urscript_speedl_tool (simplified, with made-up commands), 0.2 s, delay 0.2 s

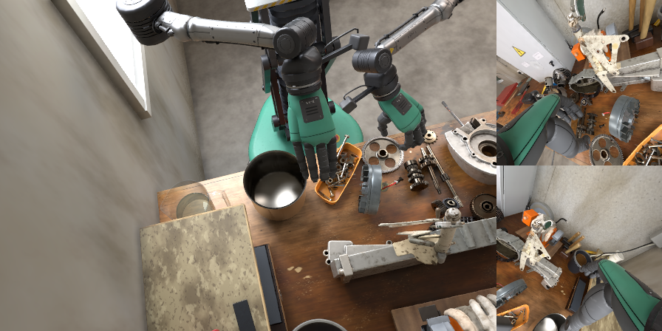R 35 702 352, 0 100 0, 19 0 -98, 96, tips 15 -12 123, 21 106 124, 4 106 125, -13 107 122, -28 104 102. L 218 894 459, -1 100 0, -73 0 68, 38, tips 16 -23 124, 21 -75 125, 4 -78 125, -12 -78 122, -27 -80 109. Camera 1107, -14 90 41, 99 15 0

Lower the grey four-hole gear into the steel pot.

right: speedl(in_tool([-0.001, 0.000, 0.000, 0.00, 0.00, 0.00]), a=5)
right: rq_move(0)
right: set_thumb([0.000, 0.000, 0.000])
right: set_index([0.000, 0.000, 0.000])
right: set_middle([0.000, 0.000, 0.000])
right: set_ring([0.000, 0.000, 0.000])
right: set_little([0.000, 0.000, 0.000])
left: speedl(in_tool([-0.075, 0.048, 0.131, -0.01, 0.00, -0.67]), a=5)
left: rq_move(133)
left: set_thumb([0.000, 0.000, 0.000])
left: set_index([0.000, 0.000, 0.000])
left: set_middle([0.000, 0.000, 0.000])
left: set_ring([0.000, 0.000, 0.000])
left: set_little([0.000, 0.000, 0.000])
